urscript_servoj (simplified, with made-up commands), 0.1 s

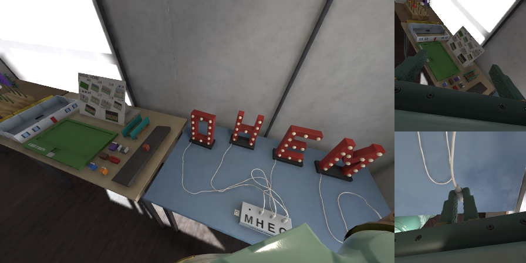R joints 21 113 -106 100 0 11 107, 18 -634 131, 6 -4 -100, -47 -88 0, 11. L joints -1 70 60 138 -143 103 15, 363 445 616, 95 10 -29, 18 -96 23, 110. Torso joints 466. Base. Head -17 44. Camera 108 -24 687, 68 -21 -70, -29 -96 0
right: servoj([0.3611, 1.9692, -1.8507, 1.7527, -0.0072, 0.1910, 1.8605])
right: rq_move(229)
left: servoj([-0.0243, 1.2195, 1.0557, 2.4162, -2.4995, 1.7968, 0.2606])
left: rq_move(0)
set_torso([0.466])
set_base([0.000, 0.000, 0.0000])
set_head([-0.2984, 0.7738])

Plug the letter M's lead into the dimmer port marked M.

right: servoj([0.6855, 2.0613, -2.0444, 1.9686, 0.0372, -0.0578, 1.7742])
right: rq_move(254)
left: servoj([-0.0239, 1.2198, 1.0555, 2.4154, -2.4985, 1.7964, 0.2603])
set_base([0.000, 0.000, -0.0001])
set_head([-0.2960, 0.7738])
